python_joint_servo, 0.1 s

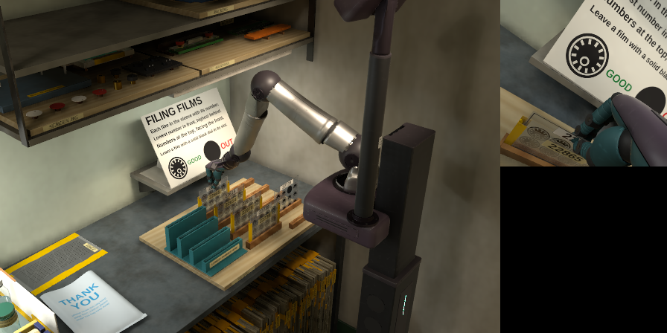R joints -14 62 -15 92 -6 -17 23, 664 23 150, 13 -1 -99, 99 -8 13, 0, tips 15 41 124, 24 50 126, 6 52 125, -10 43 56, -22 42 51. Torso joints 833. Camera -699 1371 1275, 58 -66 -48, -75 -66 0
arm.servo_j([-0.239, 1.083, -0.263, 1.612, -0.102, -0.296, 0.399])
arm.gripper.move(0.000)
arm.move_thumb(0.015, 0.041, 0.124)
arm.move_index(0.024, 0.050, 0.126)
arm.move_middle(0.006, 0.052, 0.125)
arm.move_ring(-0.010, 0.043, 0.056)
arm.move_little(-0.022, 0.042, 0.051)
torso.move(0.833)

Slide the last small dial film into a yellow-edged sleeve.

arm.servo_j([-0.238, 1.073, -0.262, 1.618, -0.105, -0.289, 0.398])
arm.move_thumb(0.015, 0.040, 0.124)
arm.move_index(0.025, 0.051, 0.126)
